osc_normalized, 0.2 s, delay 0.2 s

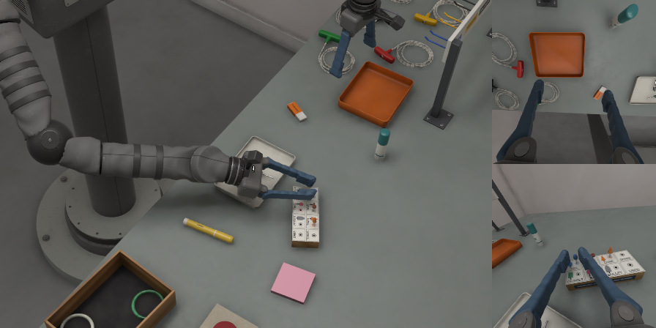R 732 81 62, 70 65 -27, 67 -74 -5, 19. L 582 389 161, 0 0 -100, 8 -100 0, 124. Camera 1396 -809 1581, -42 44 -79, 70 72 2

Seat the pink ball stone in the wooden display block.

[-0.056, -0.029, 0.016, 0.280, 0.477, -0.251, 0.69, 0.000, 0.000, 0.000, 0.000, 0.000, 0.000, -1.00]
